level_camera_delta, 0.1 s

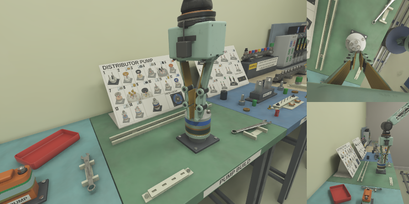R 108 210 410, 0 100 0, 68 0 -73, 12. Base. Camera 344, -3 37 93, 100 9 0

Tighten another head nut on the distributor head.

R500500500500501500488 B500500500
